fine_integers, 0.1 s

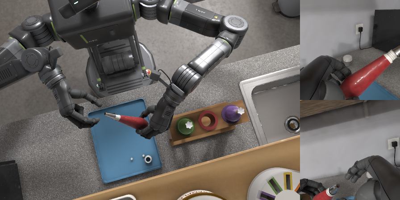R 436 -52 1204, 44 71 -55, 90 -34 28, 38, tips 15 22 125, 24 73 126, 6 76 126, -10 41 62, -21 39 56. L 498 69 1111, -3 -65 -76, -92 32 -24, 30, tips 14 -26 124, 21 -73 125, 4 -70 125, -12 -60 124, -27 -60 109. Base. Camera 563 91 1913, -17 4 -99, 26 97 -1
43598,-5170,120416,-19567,-15835,-12798,3788,1544,2179,12455,2372,7343,12555,617,7591,12581,-978,4074,6177,-2124,3927,5650,49791,6853,111144,14275,-21990,7911,3045,1390,-2581,12357,2089,-7276,12535,386,-6977,12541,-1248,-6026,12408,-2731,-5984,10909,0,0,0

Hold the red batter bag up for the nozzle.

45055,-5577,116805,-20114,-9962,-11805,3917,1553,2001,12432,2369,7393,12552,616,7428,12579,-978,4074,6477,-2125,3927,5850,49873,6951,111130,14262,-21952,7911,1533,1811,-6355,10757,2027,-5414,12015,440,-5638,12046,-1199,-5486,12175,-2725,-5979,10911,4,2,-2
